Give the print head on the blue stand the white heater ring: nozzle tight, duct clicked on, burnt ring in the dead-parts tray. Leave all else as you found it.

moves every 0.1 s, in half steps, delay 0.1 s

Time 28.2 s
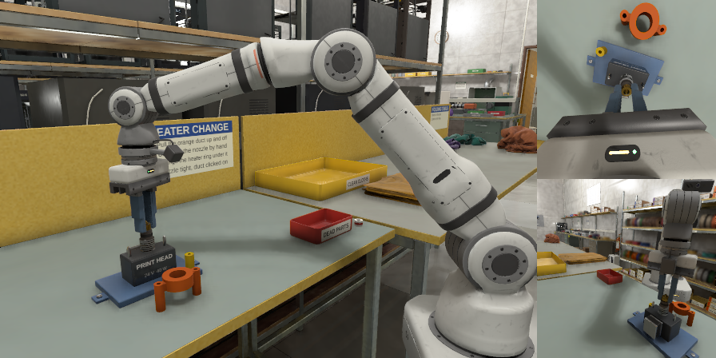C513 R438560415500600500462500407021e528484401

R500500500500508500500
R500500500500546500500
R500500500500588500500
R502500500500610500500
R502500500500614500500
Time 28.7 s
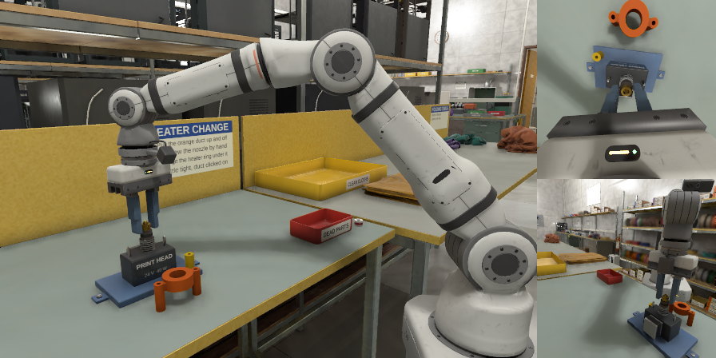C513 R438561415500600500436500423028e528485401

R500498500500614500500
R500498500500614500500
R500500500500614500500
R500500500500614500500
R500500500500614500500
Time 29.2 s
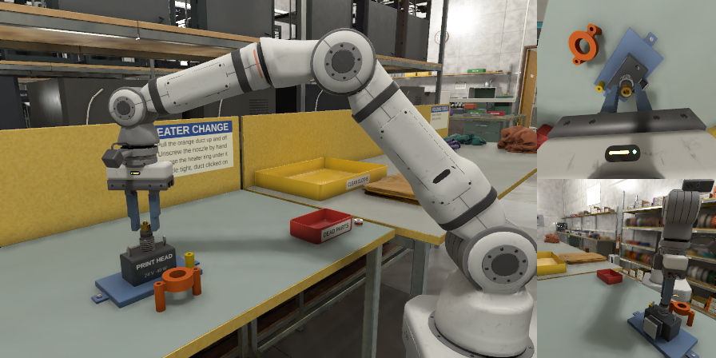C513 R438561415500600500401500517028e528484401

R500500500500614500500
R502500500500614500500
R502498500500614500500
R500498500500614500500
R500500500498614500500
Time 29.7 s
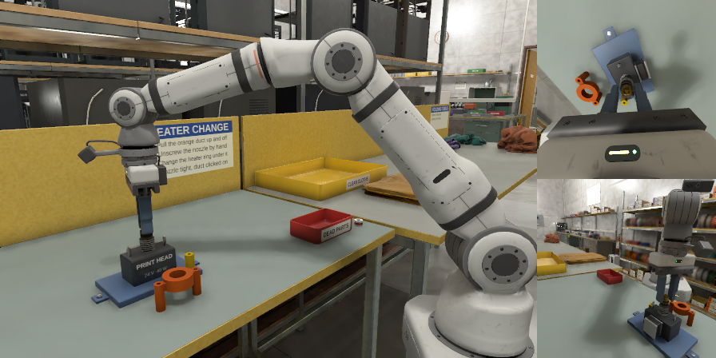C513 R438561415500600500465500594028e529484401

R500500500498614500500
R500500500500614500500
R500500500500614500500
R500500500500614500500
R502498500500614500500
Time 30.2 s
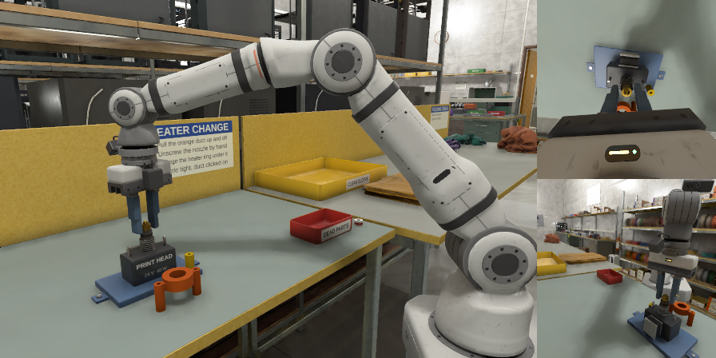C513 R438561415500600500564500577028e528484401

R502498500500614500500
R500500500500614500500
R500500500500614500500
R500500500500614500500
R500498500500614500500
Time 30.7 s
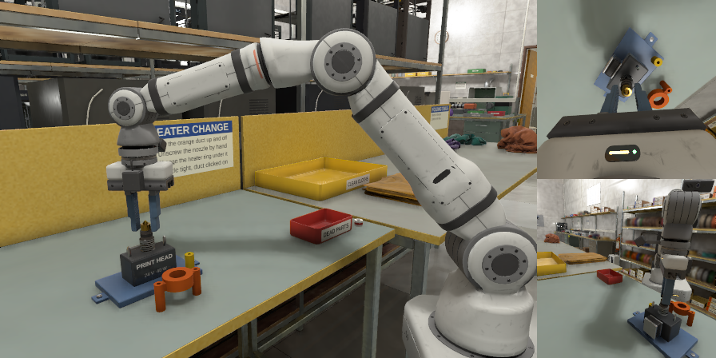C513 R438561415500600500599500483028e528484401

R500500500500614500500
R500500500500614502500
R500500500500614502500
R502498500500606500500
R502500500500568500500
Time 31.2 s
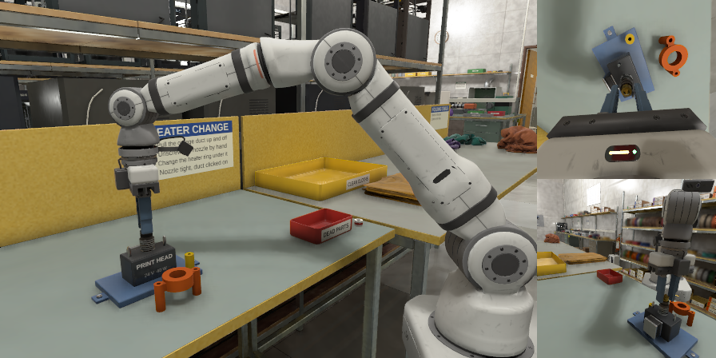C513 R438561415500600500544500410028e529484401

R500500500500526500500
hold
R500500500500500500472
hold
hold
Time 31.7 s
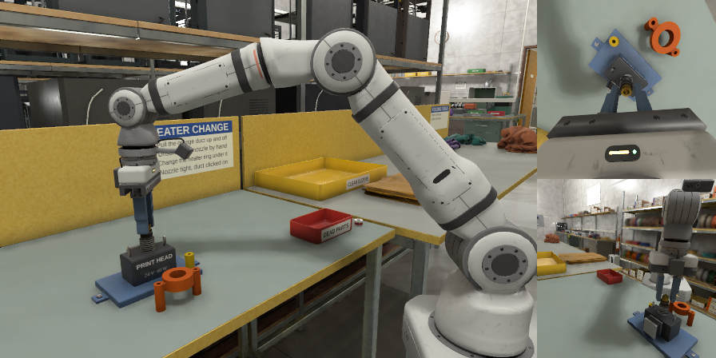C513 R438561415500600500505500400028e529484401

hold
hold
hold
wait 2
R500498500500452500500
R500498500500406500500
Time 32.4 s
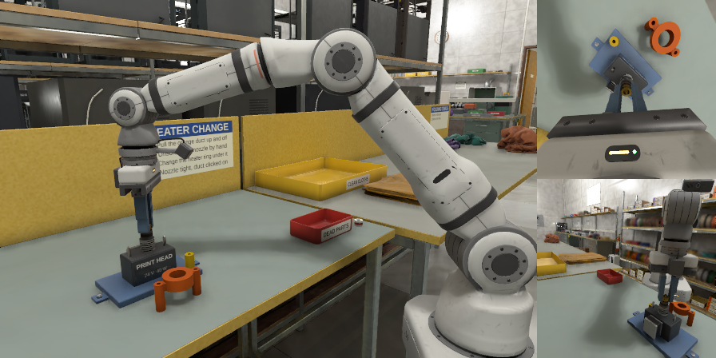C513 R438561415500600500508500400017e529484401

R500498500500388500500
R500500500500386500500
R500500500500386500500
R500500500500386500500
R500500500500386500500
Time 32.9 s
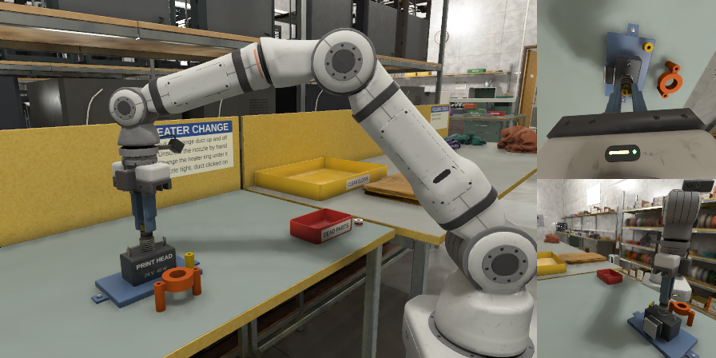C513 R438561415500600500585500447017e529484401

R500500500500386500500
R500500500500386500500
R500500500500386500500
R500500500502386500500
R500500500500386500500
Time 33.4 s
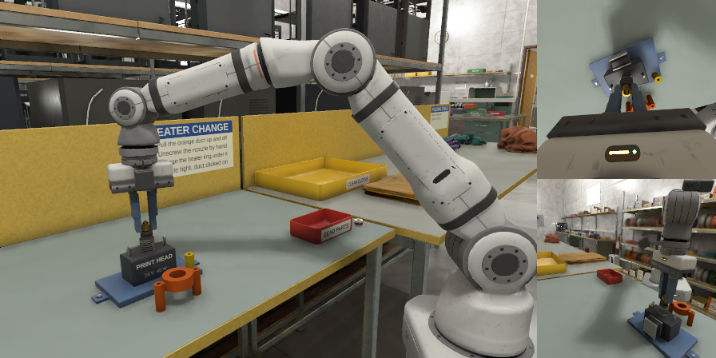C513 R438561415500600500583500556017e528484401

R500500500500386500500
R500500500500386500500
R500500500500386500500
R500500500500386502500
R500500500500386502500
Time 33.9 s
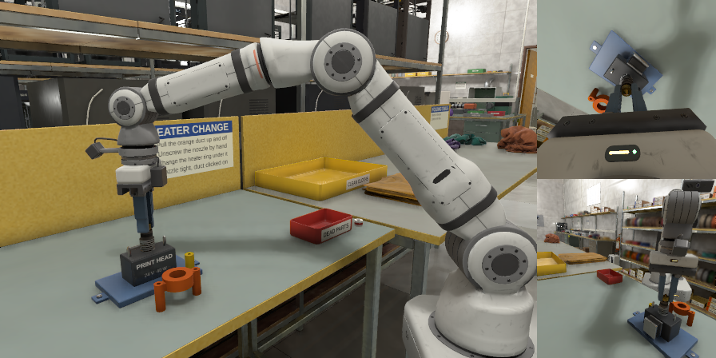C513 R438561415500600500493500600017e528485401

R500500500500386500500
R500500500500386500500
R500500500500386500500
R500500500500386500500
R500500500500386500500
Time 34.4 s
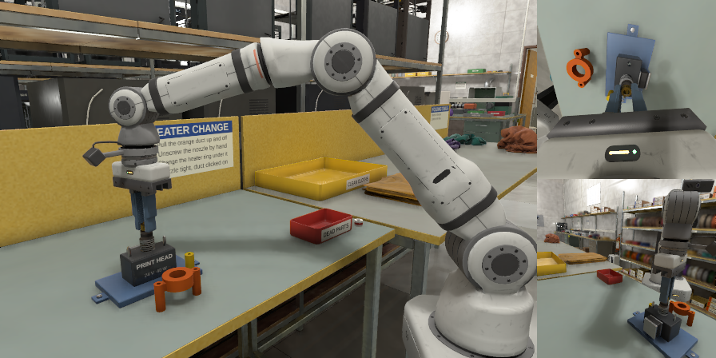C513 R438561415500600500415500553017e528484401

R500500500500386500500
R500500500500386502500
R500500500500386502500
R500500500500386500500
R500500500502386500500
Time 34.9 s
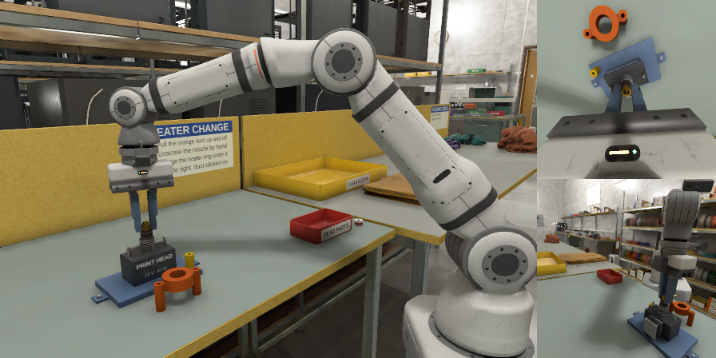C513 R438561415500600500417500444017e529484401

R500500500500394500511
R502500500500432500500
hold
hold
R500500500500508500500
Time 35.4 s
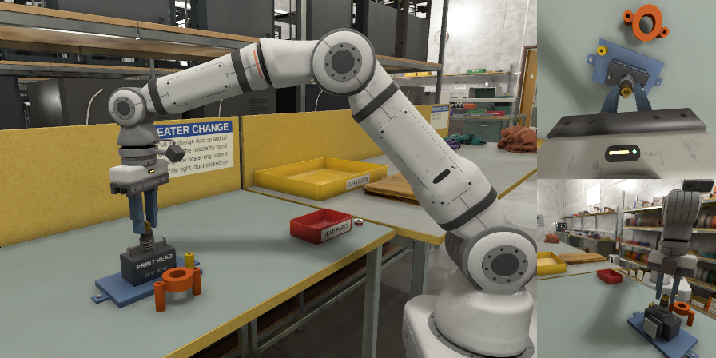C513 R438561415500600500464500407028e528484401

R500500500500546500500
R500500500500588500500
R500498500500610500500
R500498500500614500500
R500500500500614500500
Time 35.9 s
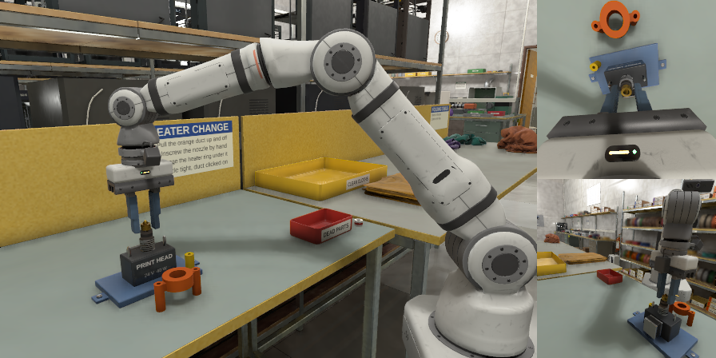C513 R438561415500600500416500446028e528485401

R500500500500614500500
R500500500500614500500
R500498500500614500500
R502498500500614500500
R502500500500614500500
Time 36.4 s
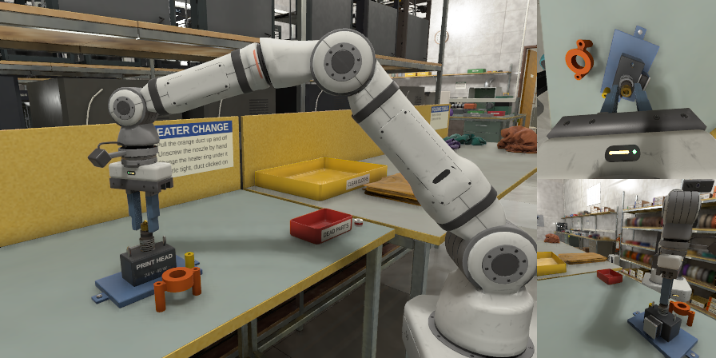C513 R438561415500600500407500537028e528485401

R500500500500614500500
R500500500500614500500
R500500500500614500500
R502498500500614500500
R500500500500614500500
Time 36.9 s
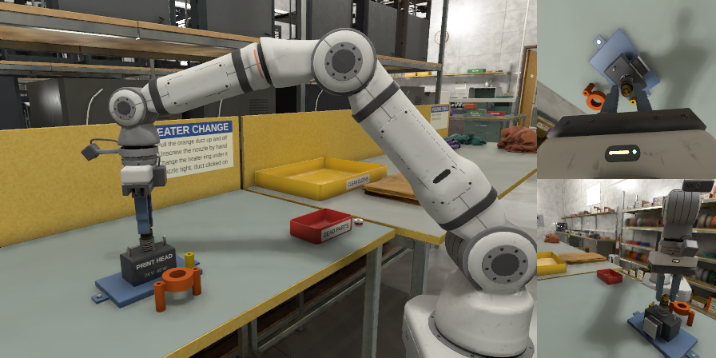C513 R438561415500600500496500600028e529484401

R500500500500614500500
R500500500498614500500
R500498500498614500500
R500498500500614500500
R500500500500614500500
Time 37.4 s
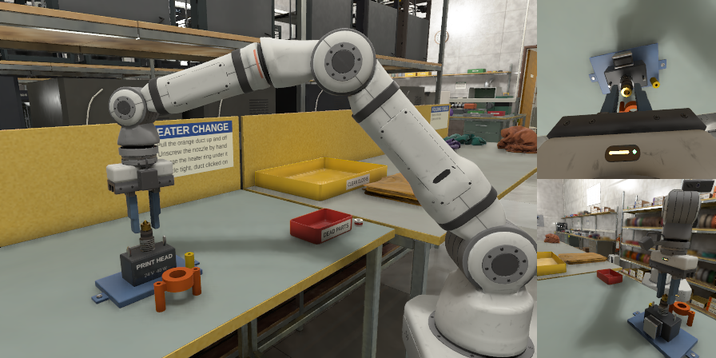C513 R438560415500600500584500554028e528484401

R502500500500614500500
R502500500500614500500
R500500500500614500500
R500500500500614500500
R500498500500614500500
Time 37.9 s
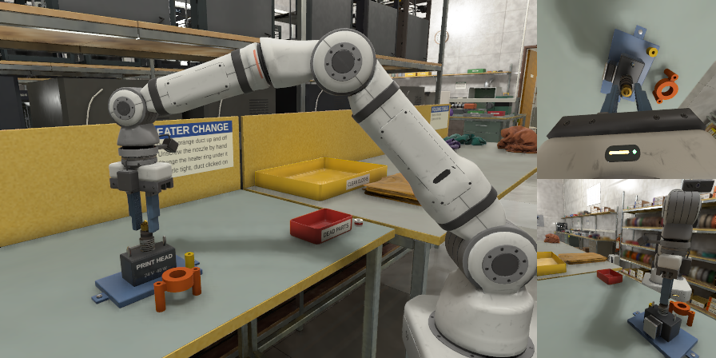C513 R438561415500600500593500463028e528484401

R500498500500614500500
R500500500500614500500
R500500500500606500500
R500498500500568502500
R500496500
